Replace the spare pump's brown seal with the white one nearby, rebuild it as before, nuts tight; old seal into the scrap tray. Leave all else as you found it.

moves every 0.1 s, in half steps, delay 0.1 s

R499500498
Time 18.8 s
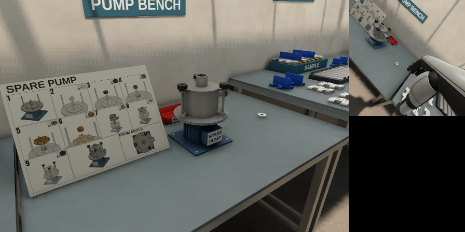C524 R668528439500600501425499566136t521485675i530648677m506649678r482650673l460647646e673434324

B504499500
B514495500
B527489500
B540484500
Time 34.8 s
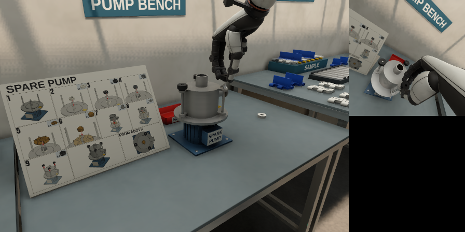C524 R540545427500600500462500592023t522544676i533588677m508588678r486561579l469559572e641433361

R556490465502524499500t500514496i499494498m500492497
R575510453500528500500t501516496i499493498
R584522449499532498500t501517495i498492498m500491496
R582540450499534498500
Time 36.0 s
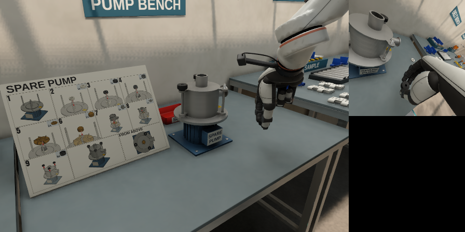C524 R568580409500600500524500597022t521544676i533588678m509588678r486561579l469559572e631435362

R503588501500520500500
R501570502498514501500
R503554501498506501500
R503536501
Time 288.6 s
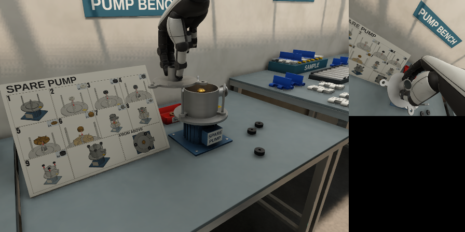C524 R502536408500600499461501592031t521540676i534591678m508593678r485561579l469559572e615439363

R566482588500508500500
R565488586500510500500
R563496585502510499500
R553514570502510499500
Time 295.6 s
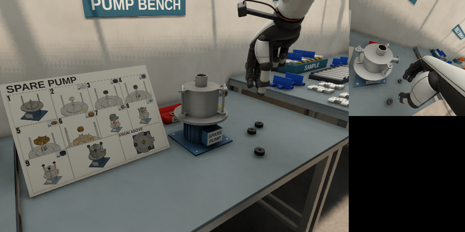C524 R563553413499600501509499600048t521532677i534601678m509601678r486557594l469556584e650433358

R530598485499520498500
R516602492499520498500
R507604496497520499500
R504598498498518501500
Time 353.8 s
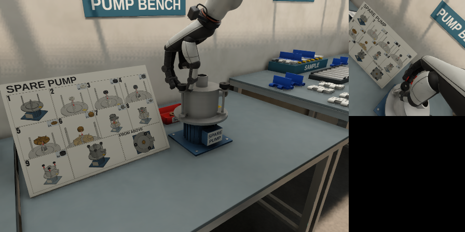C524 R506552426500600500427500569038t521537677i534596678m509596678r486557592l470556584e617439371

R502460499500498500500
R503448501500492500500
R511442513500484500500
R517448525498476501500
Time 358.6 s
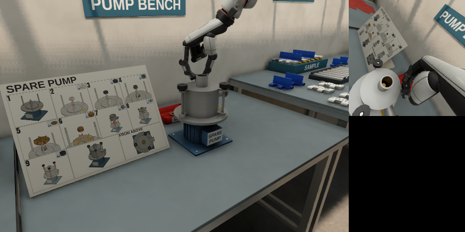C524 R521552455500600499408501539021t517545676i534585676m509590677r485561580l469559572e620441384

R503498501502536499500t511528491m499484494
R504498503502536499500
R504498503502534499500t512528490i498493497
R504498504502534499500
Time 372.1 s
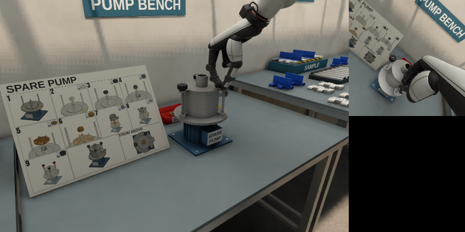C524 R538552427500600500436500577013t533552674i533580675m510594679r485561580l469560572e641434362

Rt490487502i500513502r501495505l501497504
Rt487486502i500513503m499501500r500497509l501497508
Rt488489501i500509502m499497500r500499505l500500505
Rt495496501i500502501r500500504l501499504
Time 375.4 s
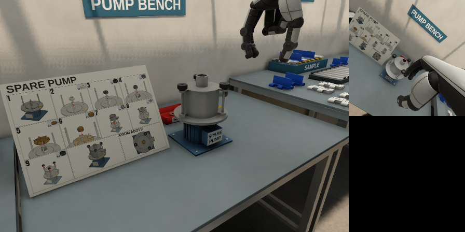C524 R559525398500600500442500582069t521521677i534612678m509612678r486557594l469555585e680440350

hold
hold
hold
hold
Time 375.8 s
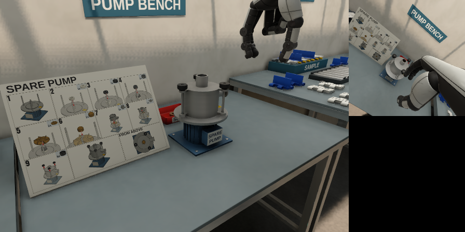C524 R559525398500600500442500582069t521521677i534612678m509612678r486557594l469555585e680440350

hold
hold
hold
hold
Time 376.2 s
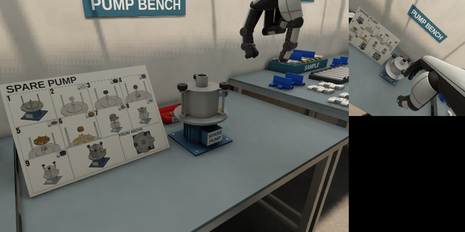C524 R559525398500600500442500582069t521521677i534612678m509612678r486557594l469555585e680440350

done
